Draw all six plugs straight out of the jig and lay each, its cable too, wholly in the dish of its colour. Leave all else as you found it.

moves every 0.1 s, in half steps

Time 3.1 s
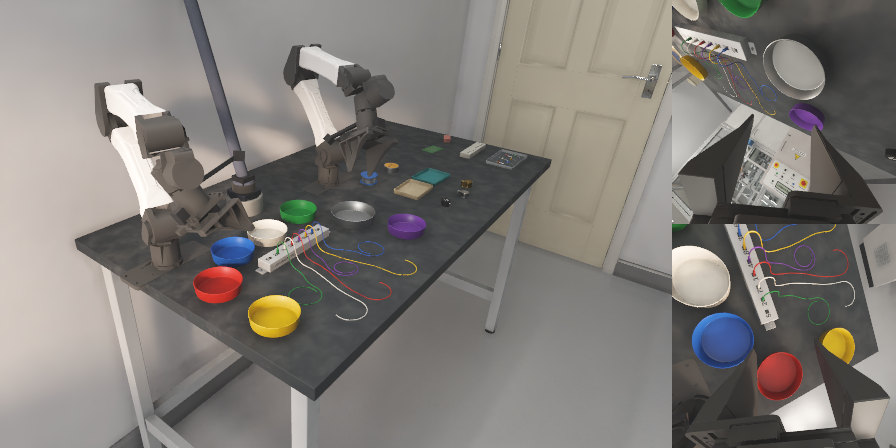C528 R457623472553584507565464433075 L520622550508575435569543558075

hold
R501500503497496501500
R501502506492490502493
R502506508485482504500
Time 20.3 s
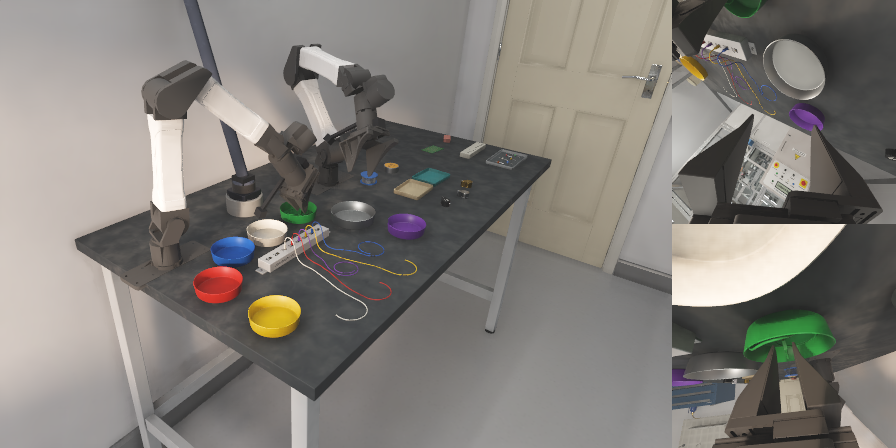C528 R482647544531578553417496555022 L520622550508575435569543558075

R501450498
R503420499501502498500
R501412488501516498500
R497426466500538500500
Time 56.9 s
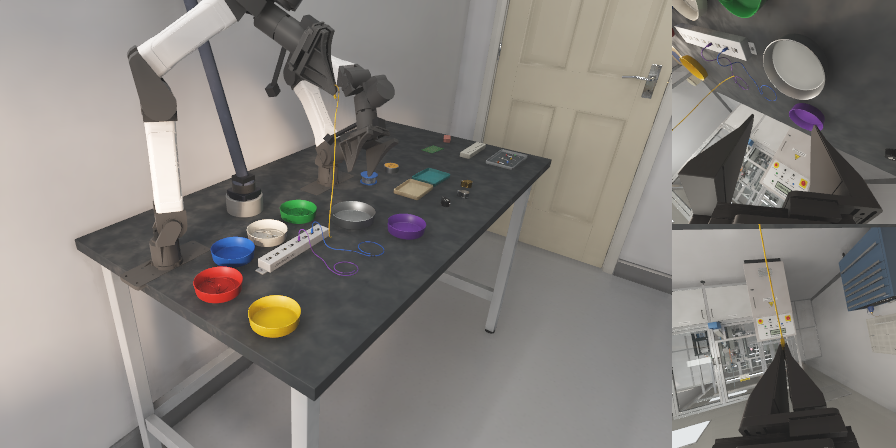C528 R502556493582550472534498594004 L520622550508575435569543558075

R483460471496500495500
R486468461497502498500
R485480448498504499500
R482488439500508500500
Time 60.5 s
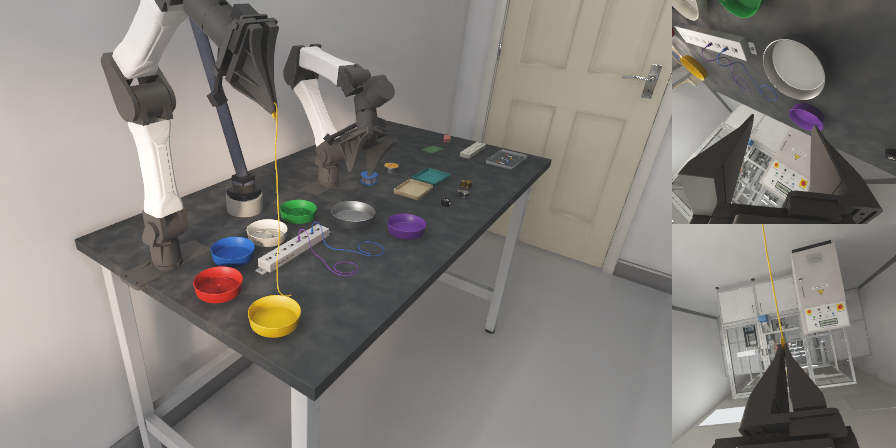C528 R480550430569552450559499581004 L520622550508575435569543558075

R499512497
R499526497502500504500
R501544503504500505500
R502554511505500506500
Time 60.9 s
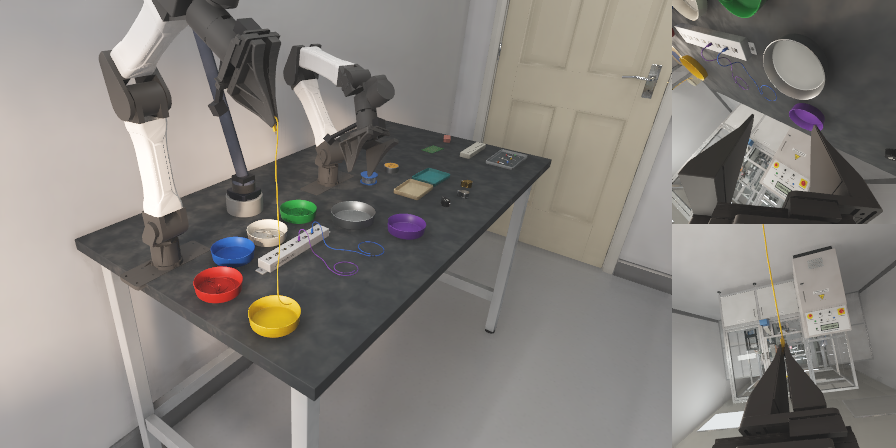C528 R480557430568555451559499580004 L520622550508575435569543558075

R502564526504500508500
R507564536504498508500
R508566537505500506500
R508566530505500506500
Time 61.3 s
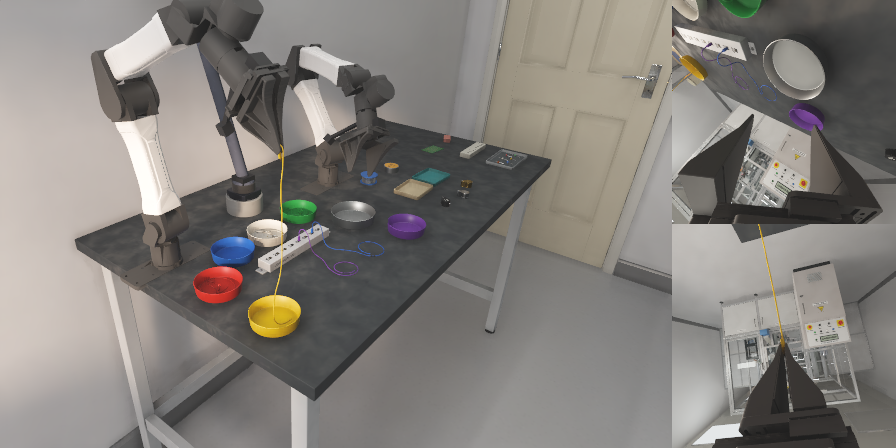C528 R481570436565560453559499581004 L520622550508575435569543558075

R507568507506500509500
R504568483506500509500
R498566467505500506500
R485566455505500506500
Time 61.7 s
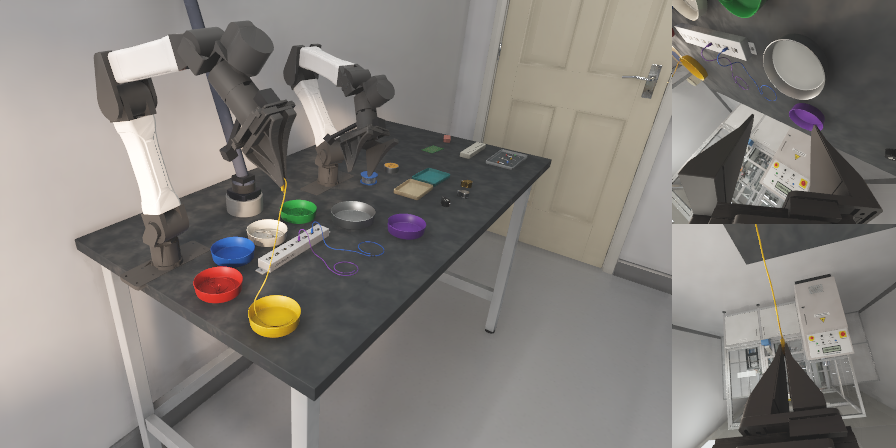C528 R481583432561566456559499581004 L520622550508575435569543558075

R471566461505500506500
R462566471505500506500
R464568482506500509500
R472568488506500509500
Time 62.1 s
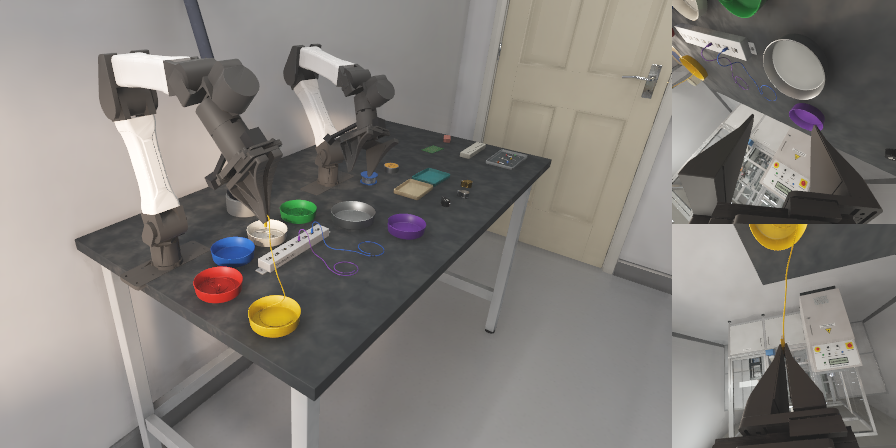C528 R475597427557571459559499580004 L520622550508575435569543558075

R484570499505500506500
R490572510505500506500
R495568528505498506500
R496566538504500508500
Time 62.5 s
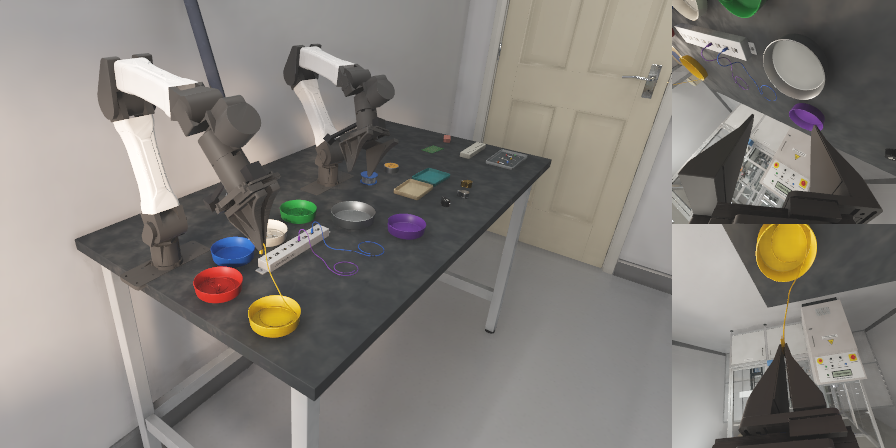C528 R473611430554575462559499581004 L520622550508575435569543558075

R500568539506500509500
R505570528506500509500
R509570516505500506500
R510570510505500506500
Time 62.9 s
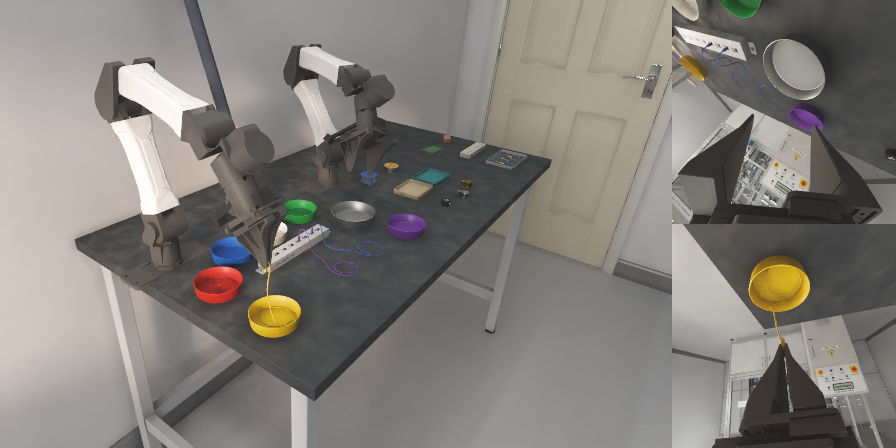C528 R474624435550579465559499581004 L520622550508575435569543558075

R509568508505500506500
R508566510
R502564508
R499560504
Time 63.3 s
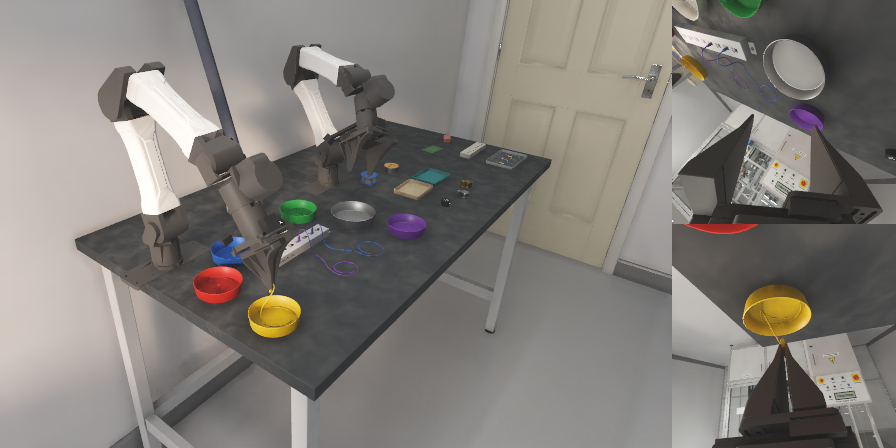C528 R475637436548581467559498581004 L520622550508575435569543558075

R503558495
R514556487
R518548488
R517534490
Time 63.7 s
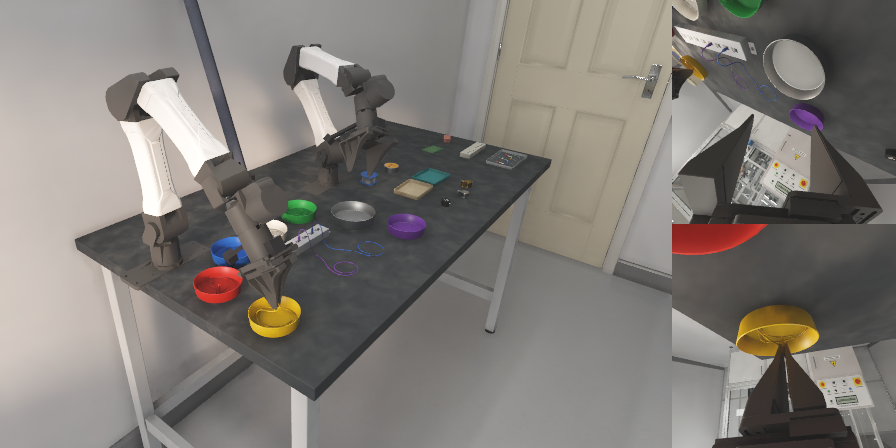C528 R478646434548581467559498581004 L520622550508575435569543558075

R508522491
hold
R500506500
R500504500
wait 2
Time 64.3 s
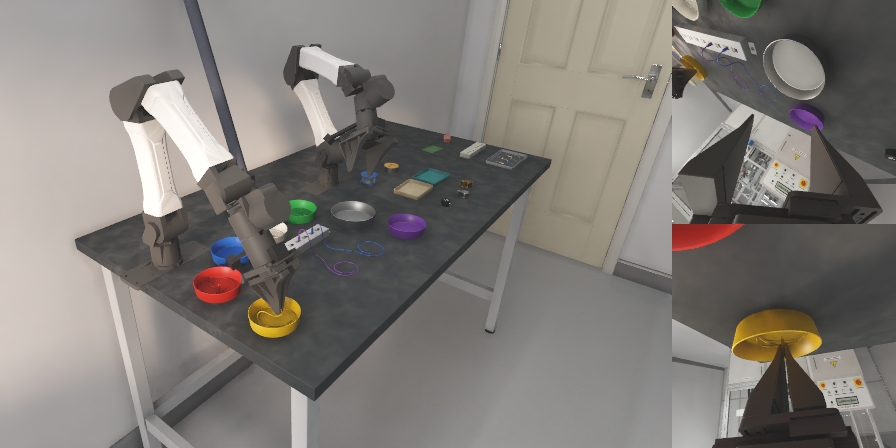C528 R479648434548581466559498581004 L520622550508575435569543558075

R500504500500500500518 L490504490502498497496
R500500500 L478508480506496495487
R498488499 L459512464511492491500
R498472499 L446514451516488487486
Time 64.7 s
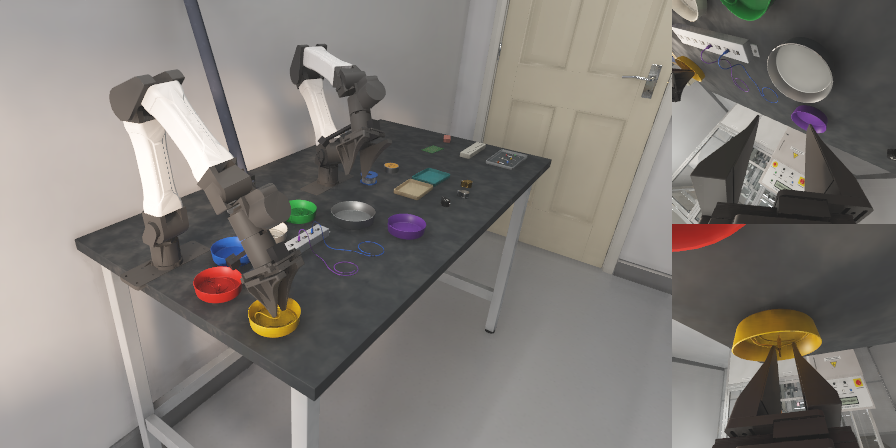C528 R479648434548581467559498581022 L516624546512577438568539562062

R501444498 L428514436519484484500
R500422500498502499500 L417514426521482480487
R479404502497506498500 L406514421522482479500
R453402511495508497500 L405518423525482478488
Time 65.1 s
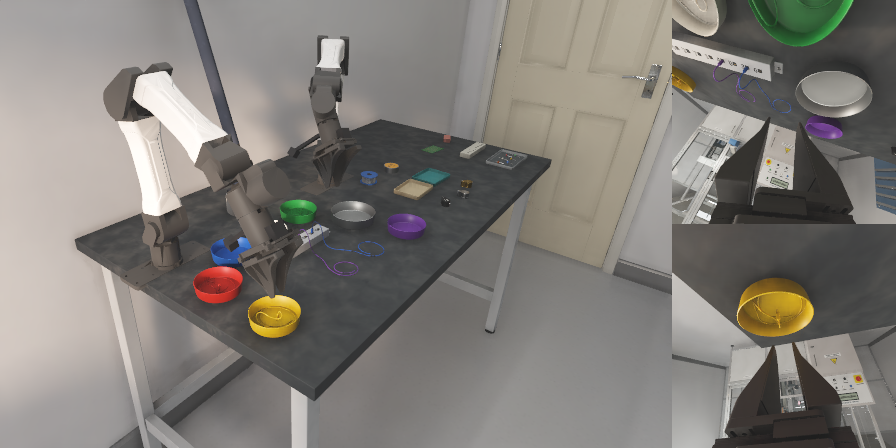C528 R477635434547581465560499580022 L500627532529582452564521574035

R426418519493510493500 L411526424524484480500
R406440520493514493500 L425538429522486481500
R410458518493516493500 L463550445516492487500
R427472518495512497500 L501554464
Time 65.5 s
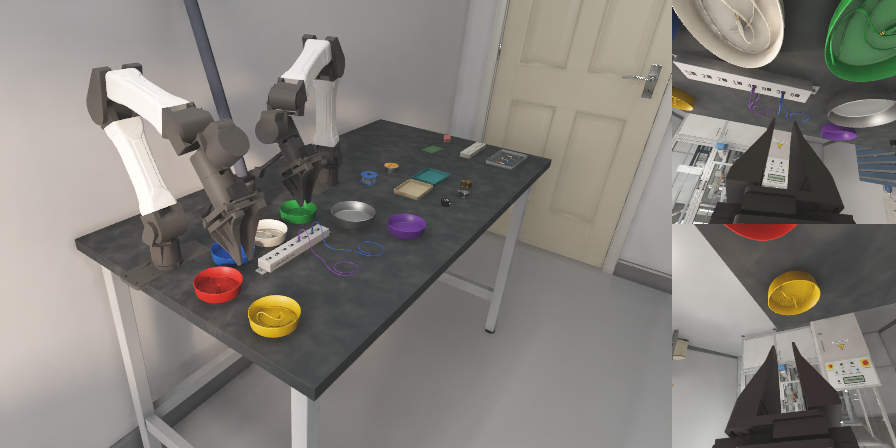C528 R462621437549576457567500574022 L487633517544583466558504582023

R447484514497508498500 L515544481506500499500
R462492510 L514532487
R477496506500502500500 L507522493
R487498505500502500500 L507516497
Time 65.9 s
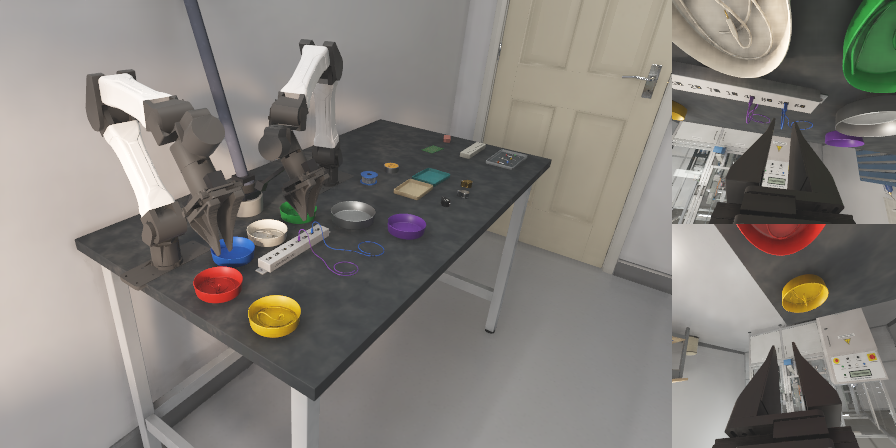C528 R454618439548574453570500572022 L489639514544584467558502582023

R493500503 L503510499
hold
hold
hold
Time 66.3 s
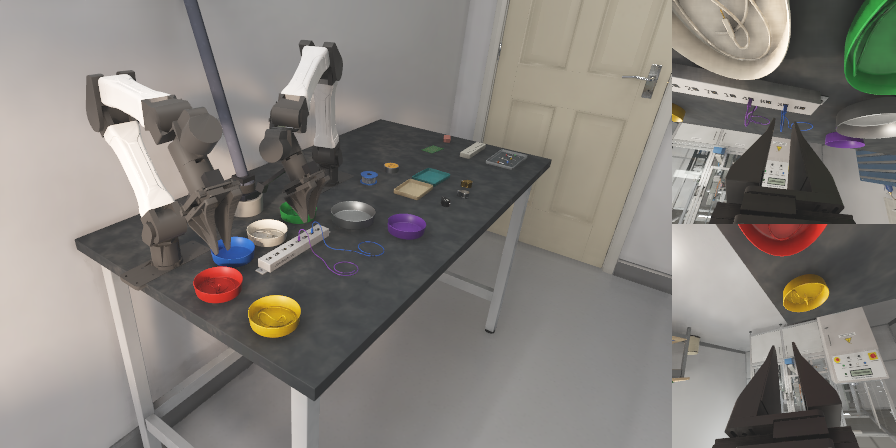C528 R453618439548574453570500571022 L489640514544584467558502582023

hold
hold
hold
hold
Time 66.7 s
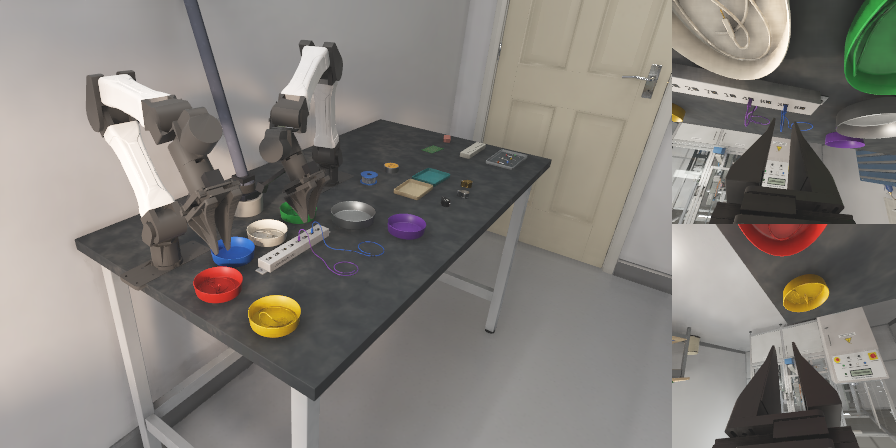C528 R453618439548574453570500571022 L489640514544584467558502582023

hold
hold
hold
hold
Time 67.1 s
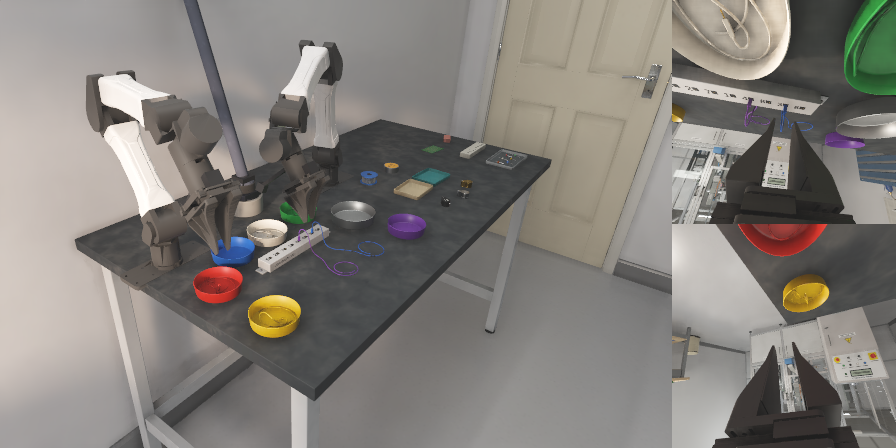C528 R453618439548574453570500571022 L489640514544584467558502582023

hold
L507516497500500500496
L512526494498500499493
L513530492
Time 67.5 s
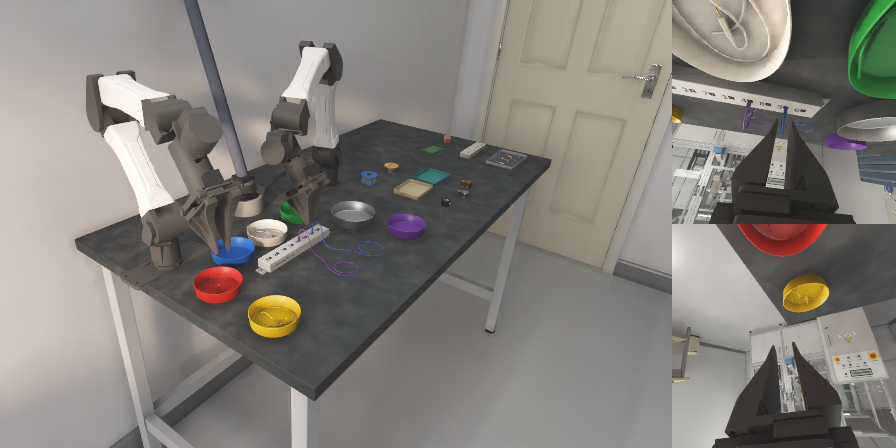C528 R453618439548574453570500571022 L490642514544583467558502582016

L513526492498500499500
L512520494
L508514496
L504508498
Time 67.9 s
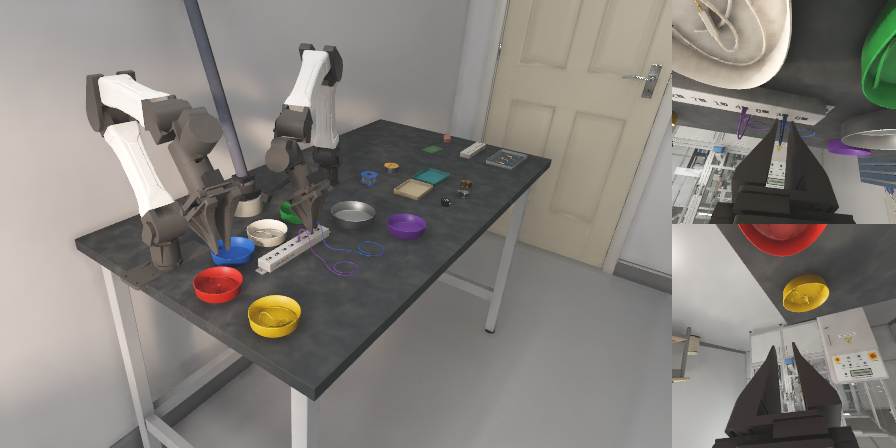C528 R453618439548574453570500571022 L492646512545583466558503582016

hold
hold
hold
hold
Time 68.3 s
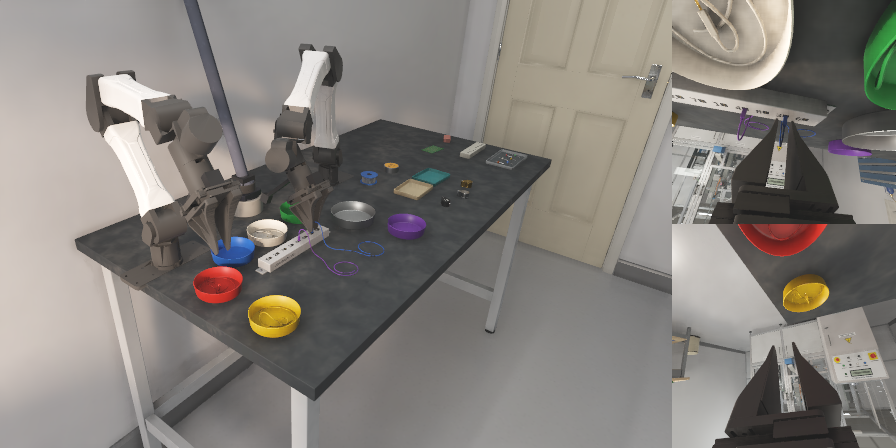C528 R453618439548574453570500571022 L492646512545583466558503582016

hold
hold
hold
hold
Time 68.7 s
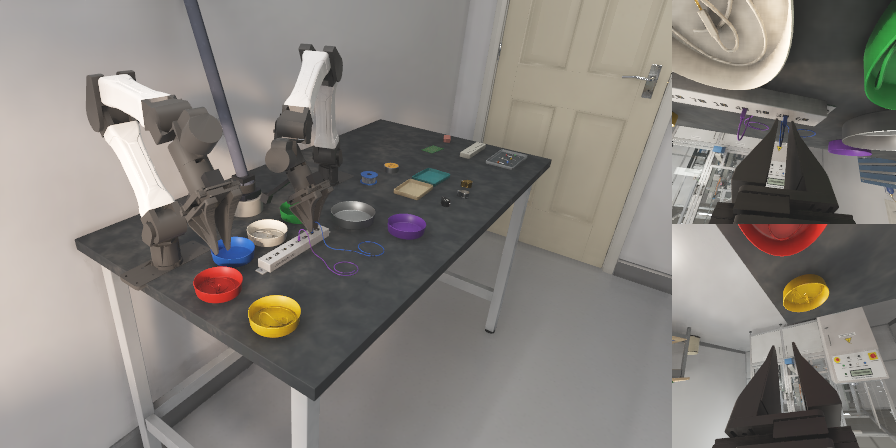C528 R453618439548574453570500571022 L492646512545583466558503582016

hold
hold
hold
hold
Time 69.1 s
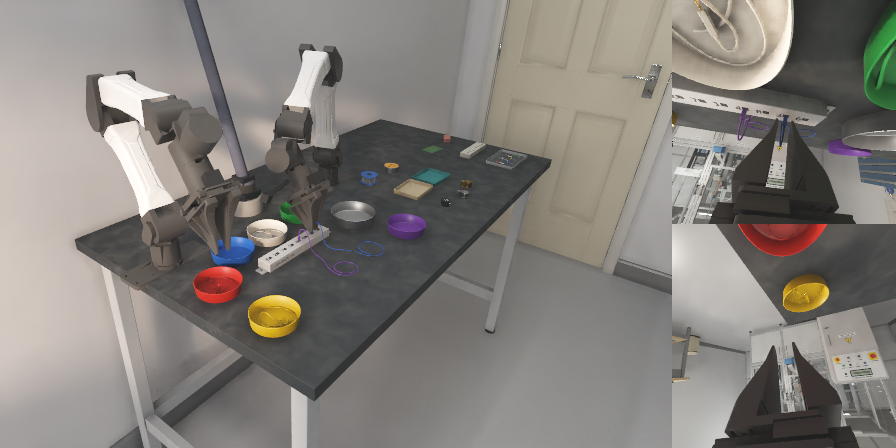C528 R453618439548574453570500571022 L492646512545583466558503582016

hold
hold
hold
hold
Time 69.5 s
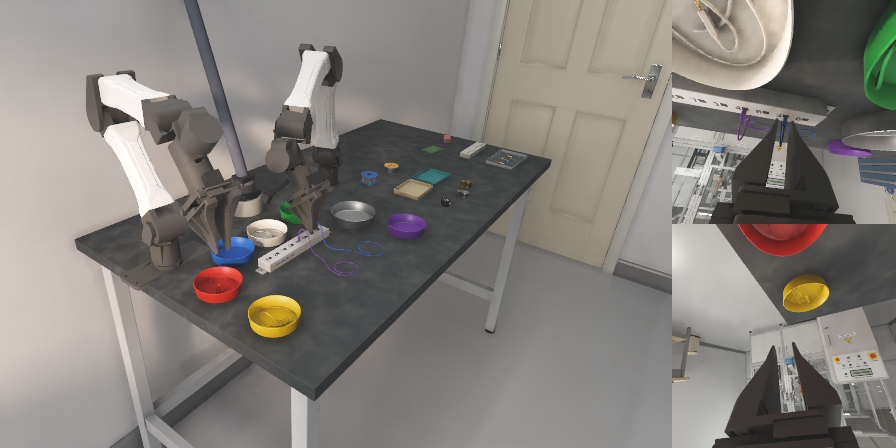C528 R453618439548574453570500571022 L492646512545583466558503582016

hold
hold
hold
L502504501501498498484
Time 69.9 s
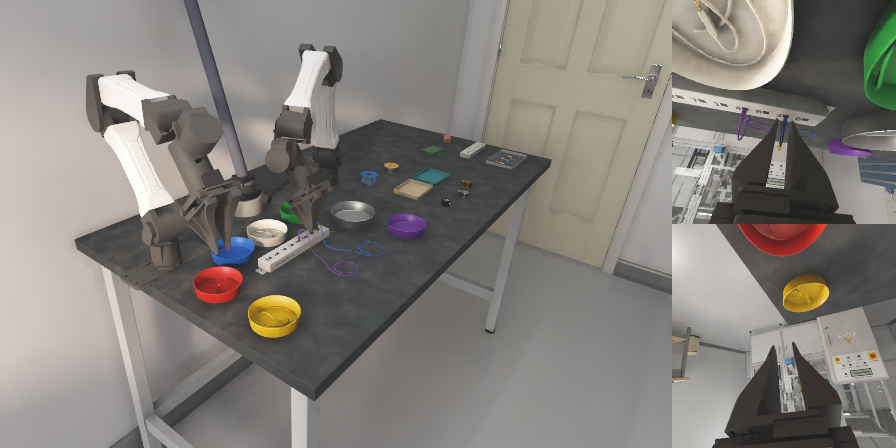C528 R453618439548574453570500571022 L492646512545583466558503582016

hold
hold
L504502501500500500500
L504500501
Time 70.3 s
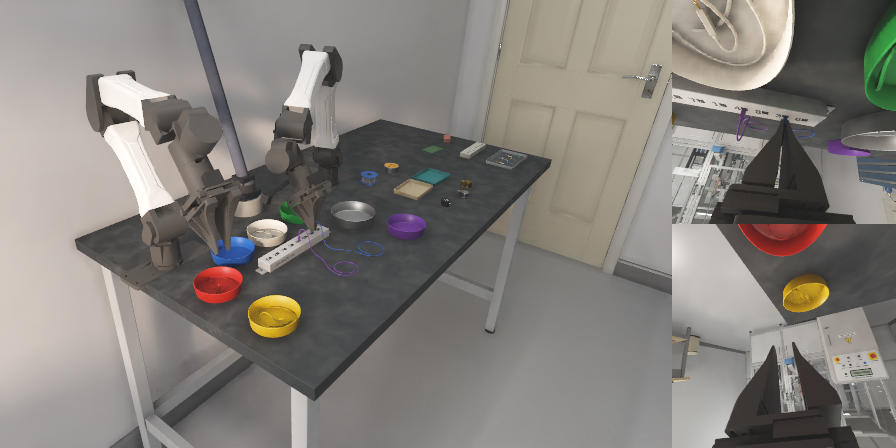C528 R453618439548574453570500571022 L492646512545583466557503582004

L502498501
L502492501
L502484501
L504472498
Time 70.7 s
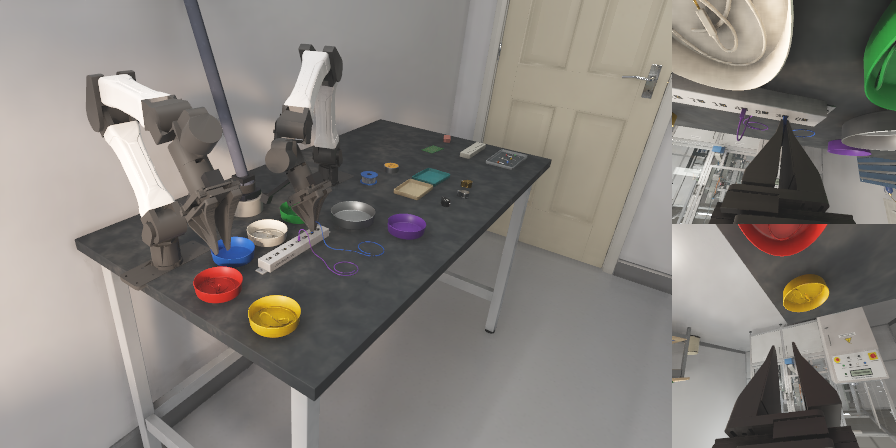C528 R453618439548574453570500571022 L492646512545583466557503582004

L508456491
L512438479497504498500
L514424469495510494500
L517412461492516490500
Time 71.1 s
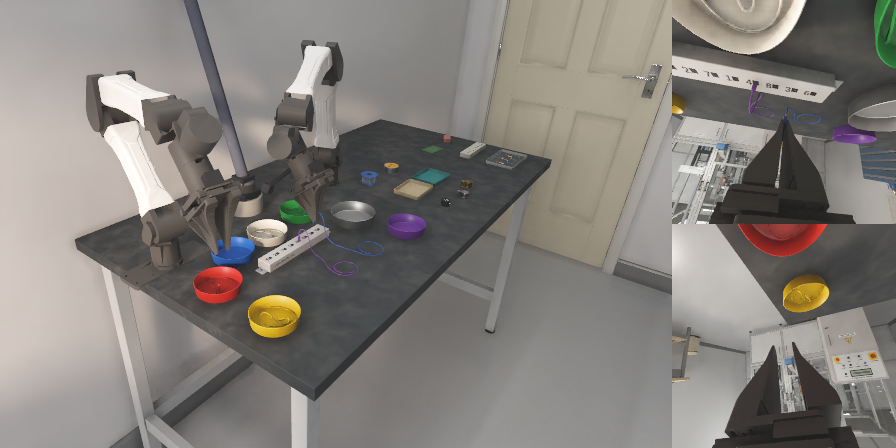C528 R453618439548574453570500571022 L494635508545581463560503580004

L516402455491522489500
L518394452488524489500
L517388451486526488500
L516384455486526488500
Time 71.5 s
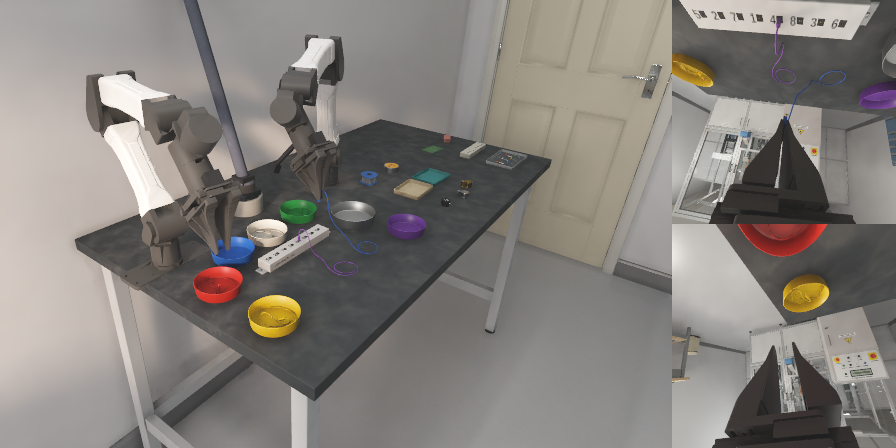C528 R453618439548574453570500571022 L497616499544575450572504569004

L515384464485526490500
L517384473485526490500
L514388483485526490500
L511390495484524491500
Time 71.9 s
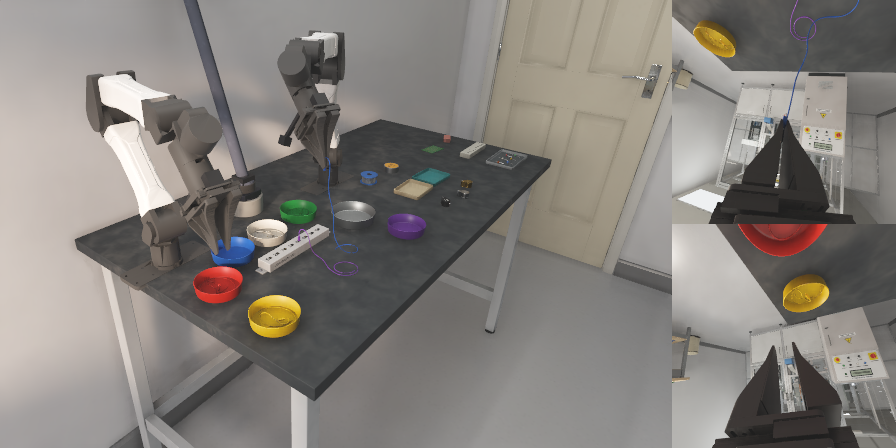C528 R453618439548574453570500571022 L499594492538567436584504555004

L510398507486524493500
L513404516487522494500
L516408523487520494500
L518414527486518495500
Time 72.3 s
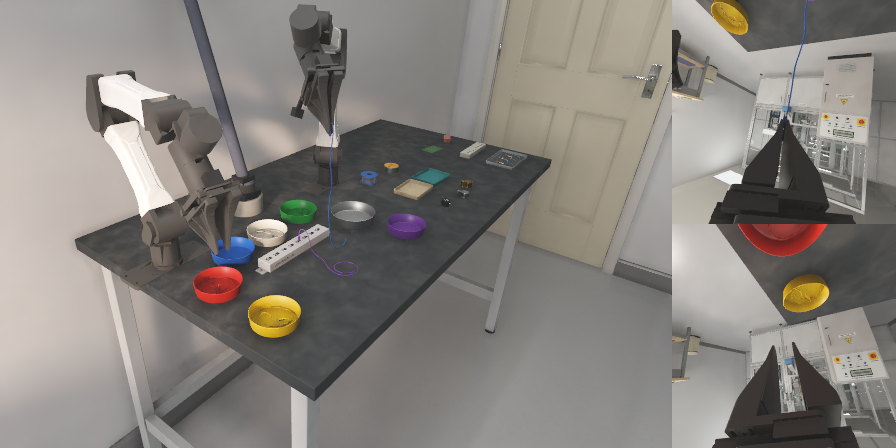C528 R453618439548574453570500571022 L502575494531559425591505541004

L516420526488516496500
L512426521488516496500
L507430515489516495500
L499434509491516496500
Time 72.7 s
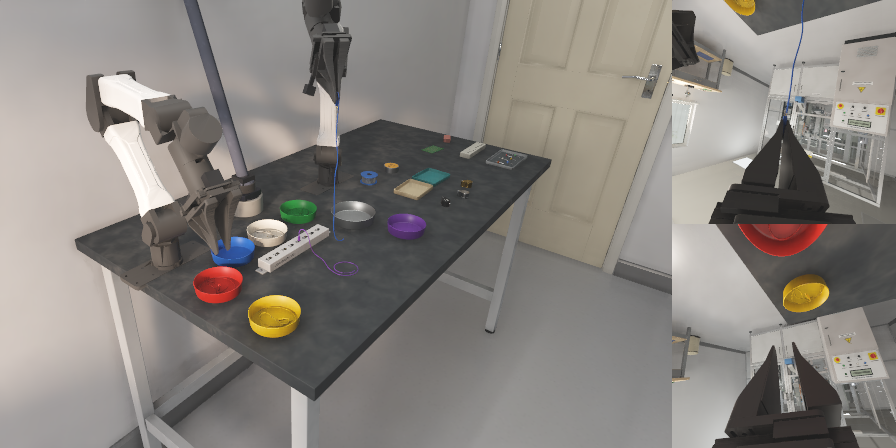C528 R453618439548574453570500571022 L504561498523552418595505530004

L486434503489518498500
L473444496489520498500
L464460492492520497500
L451474490494522498500
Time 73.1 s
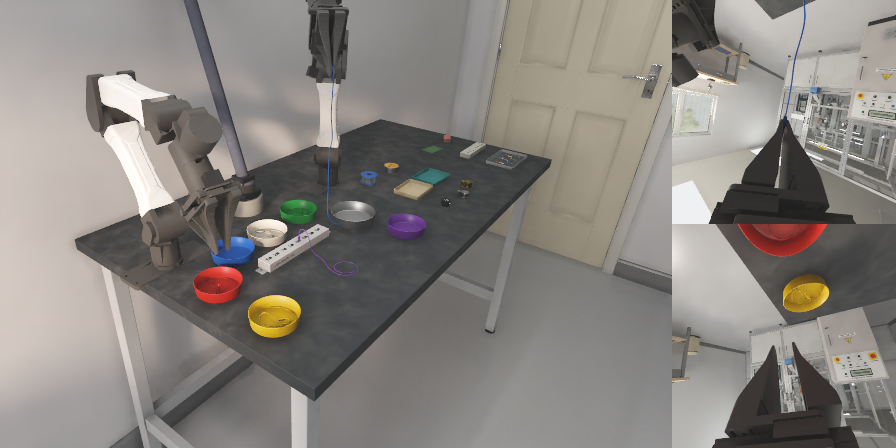C528 R453618439548574453570500571022 L499550498513545412598505517004

L437486489496524499500
L429494487496526499500
L423498486493528500500
L412500483490530500500
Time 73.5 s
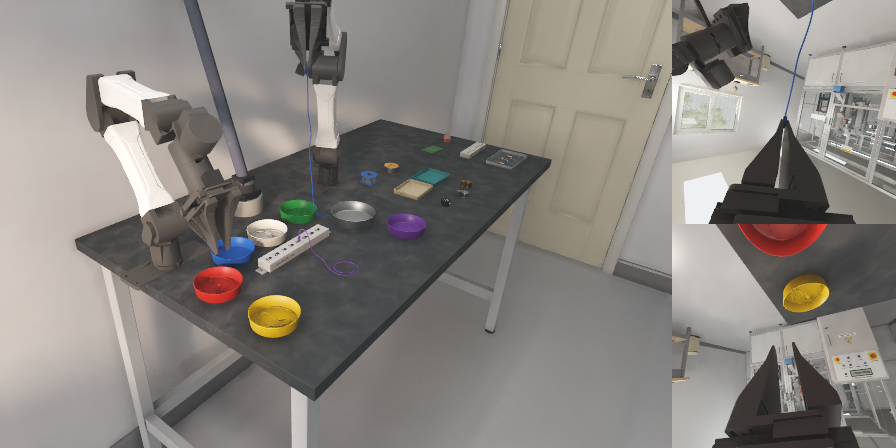C528 R453618439548574453570500571022 L486548495497542409600505500004

L402504484490534500500
L399502484492534502500
L407500487492532502500
L419498488492528502500
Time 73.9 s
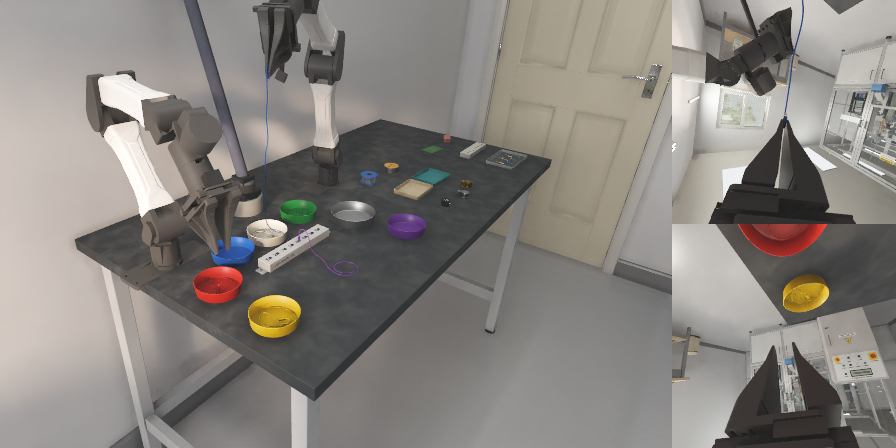C528 R453618439548574453570500571022 L467549492477537410597506477004

L427500489492526502500
L437502489494522501500
L446506490497520501500
L455506491497516501500
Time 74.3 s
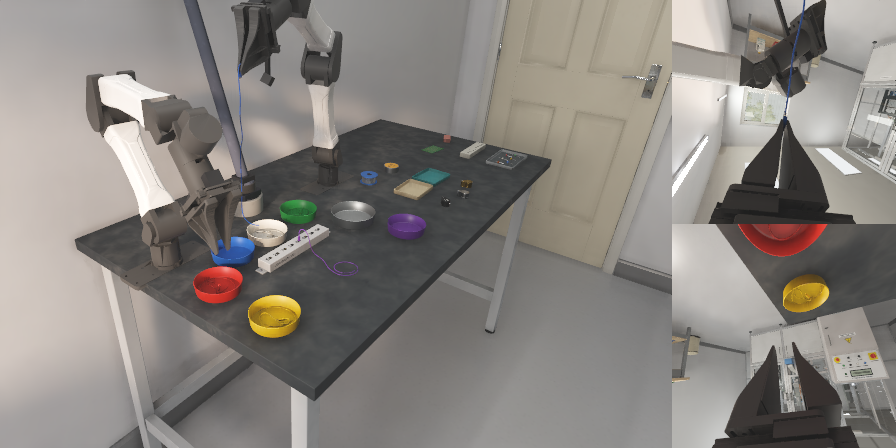C528 R453618439548574453570500571022 L455548491463533413593505463004

L466504493497512501500
L478500497
hold
L494498498500502500500
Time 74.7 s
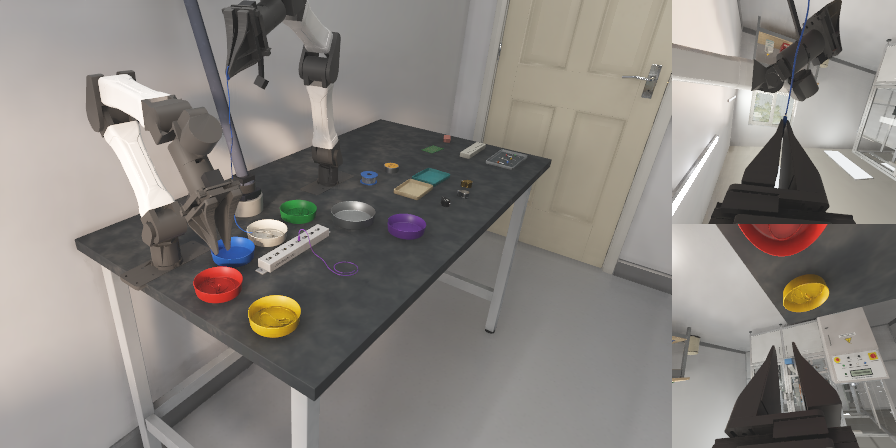C528 R453618439548574453570500571022 L451549490459532415591505458004

hold
hold
hold
hold
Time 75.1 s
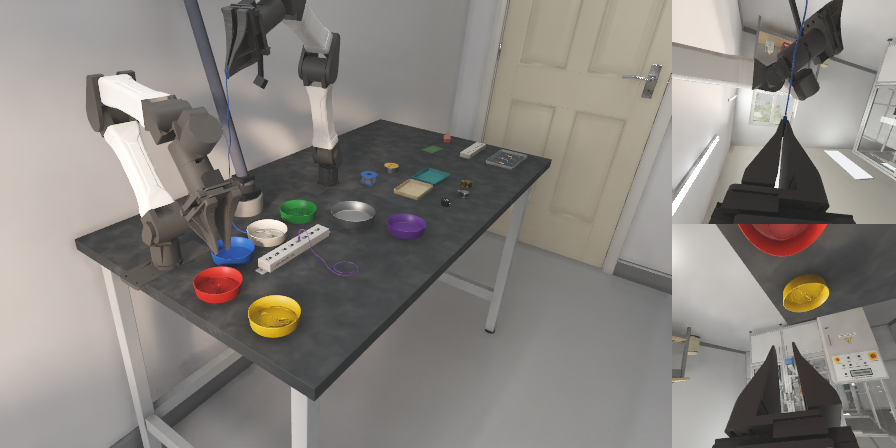C528 R453618439548574453570500571022 L450549490458532415591505458004

hold
hold
hold
hold
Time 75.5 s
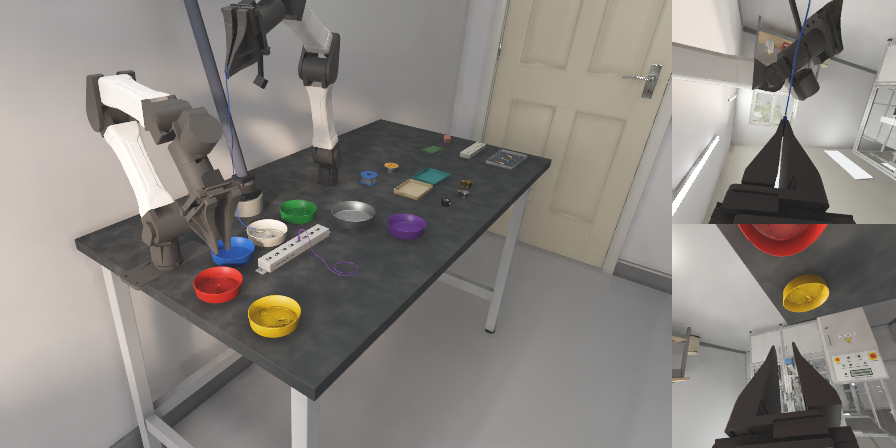C528 R453618439548574453570500571022 L450549490458532415591505458004

hold
hold
hold
hold
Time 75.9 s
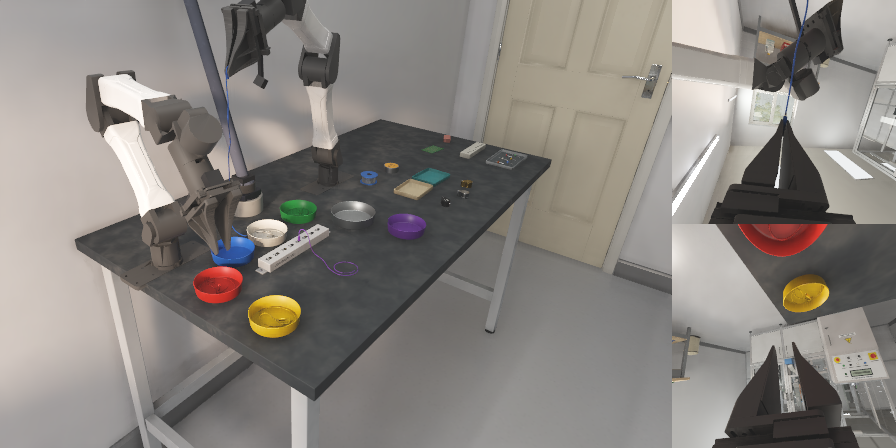C528 R453618439548574453570500571022 L450549490458532415591505458004

hold
hold
hold
hold
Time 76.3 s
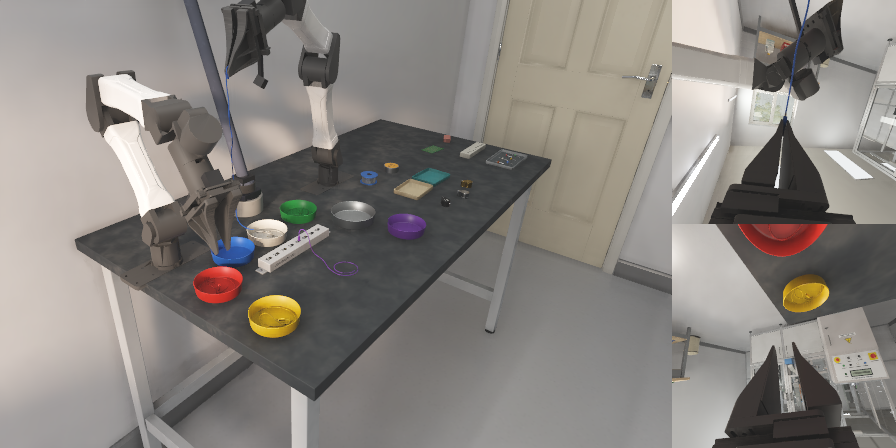C528 R453618439548574453570500571022 L450549490458532415591505458004

hold
hold
hold
hold
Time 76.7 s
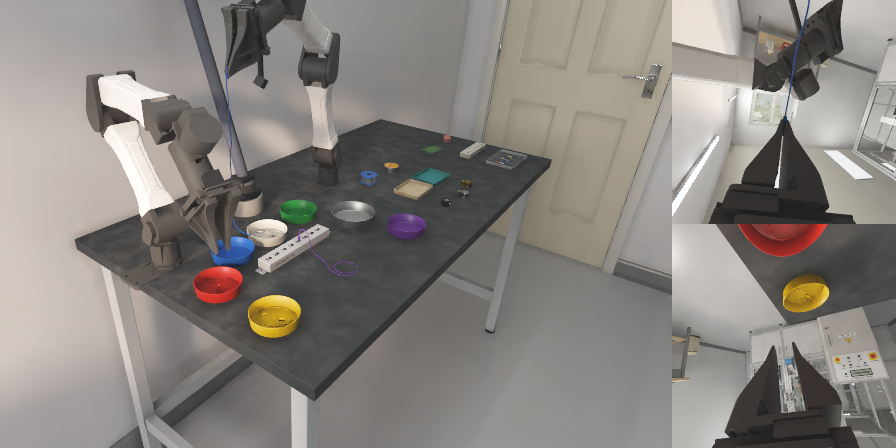C528 R453618439548574453570500571022 L450549490458532415591505458004

hold
hold
hold
L496514499503502499500
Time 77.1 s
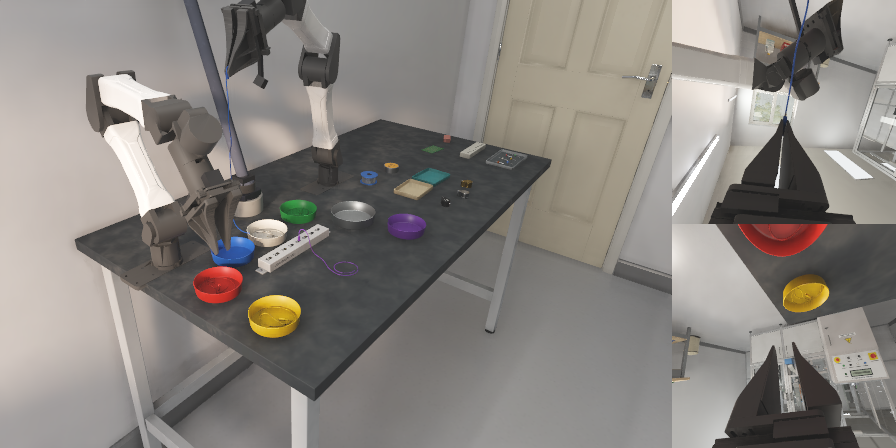C528 R453618439548574453570500571022 L450549490458532415591505458004

L496530499504502498500
L498548499508502496500
L509556497511500495500
L513560495511500495500
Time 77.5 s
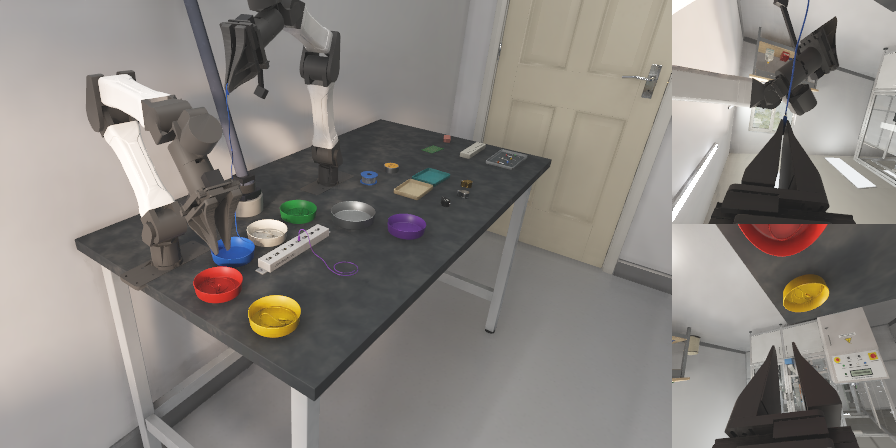C528 R453618439548574453570500571022 L451558489459538417590505458004

L521560495511500495500
L517562500511500495500
L507562505511500495500
L498566511511502495500
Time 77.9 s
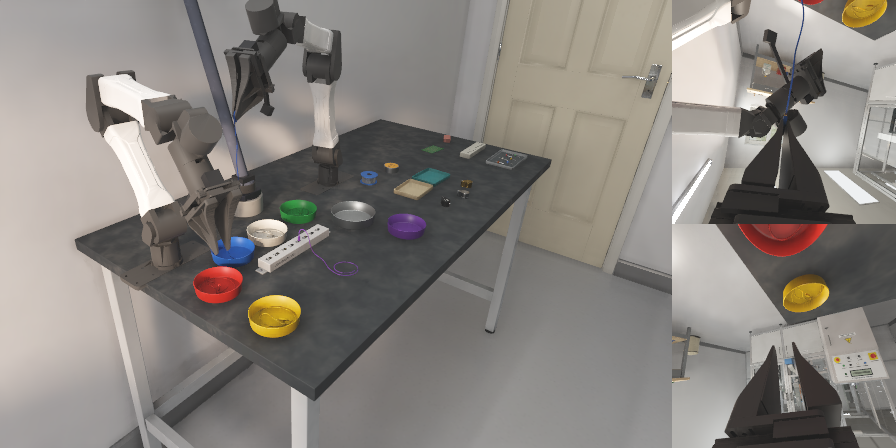C528 R453618439548574453570500571022 L453571489460546421591505458004

L498566511511500495500
L493566507512500496500
L488564496512500496500
L490562479511500495500
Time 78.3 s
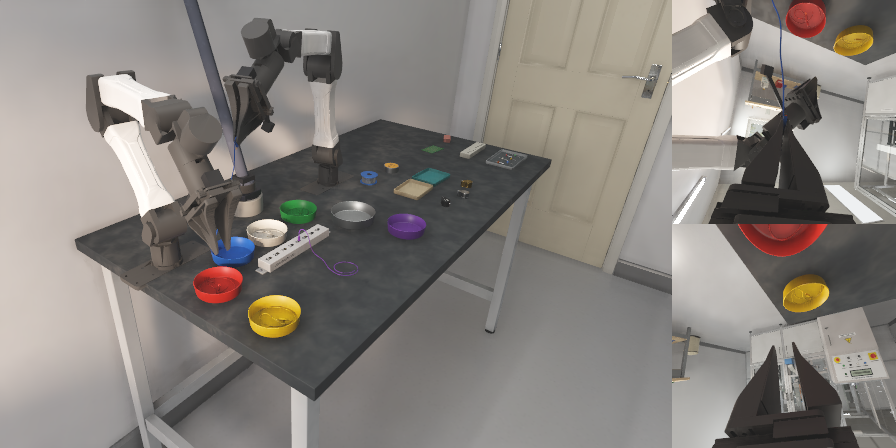C528 R453618439548574453570500571022 L452584490462554425591506459004

L492566463512500494500
L490572469513502495500
L488572479513502495500
L485570494513500495500
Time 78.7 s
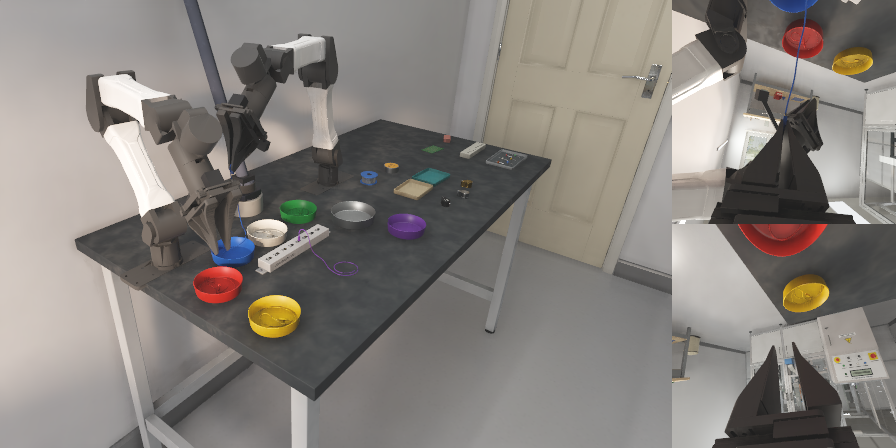C528 R453618439548574453570500571022 L450598485464562430591506458004

L482570502512498494500
L472574512512500494500
L468576519513502495500
L468578532516500494500
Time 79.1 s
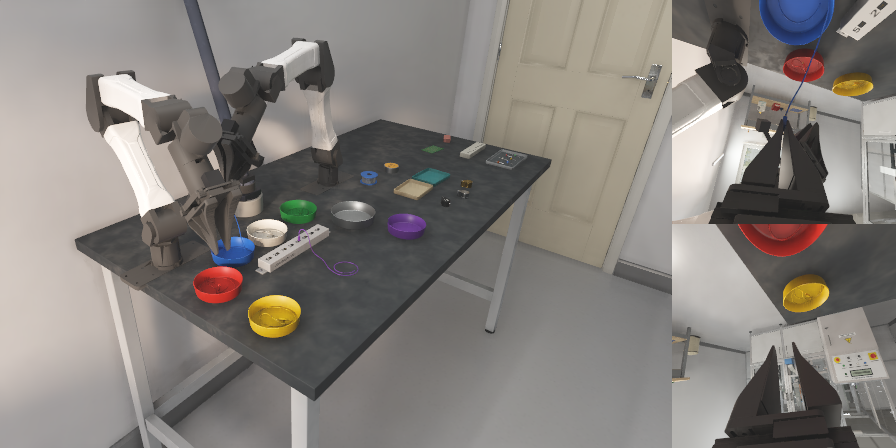C528 R453618439548574453570500571022 L445611486466568435591506459004

L474576545515500493500
L478574553513500495500
L482572551513500495500
L488566538
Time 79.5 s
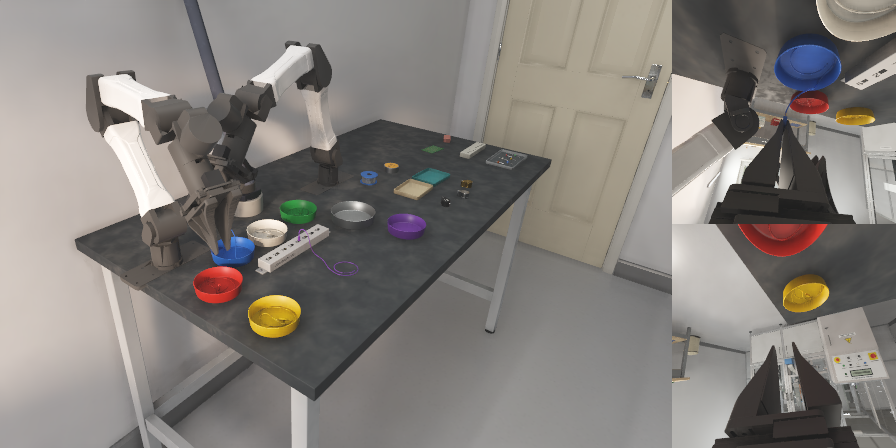C528 R453618439548574453570500571022 L441626496470576443591506460004

L495558521503500499500
L509558501
L519554486
L527556468
